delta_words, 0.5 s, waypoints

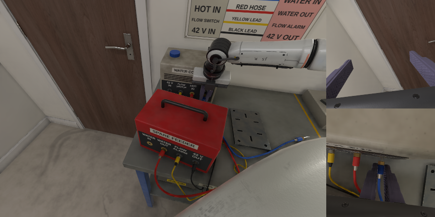R 186 445 498, 7 96 27, 97 -1 -23, 14. L -426 -31 88, -36 15 92, 90 31 30, 128. Base. Head -29 46. Camera 1365, 0 72 70, 100 0 0

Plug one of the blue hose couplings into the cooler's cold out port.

R right 5 away 20 tipaway 2 close 14 L right 1 down 1 away 3 tipaway 0 B500500500
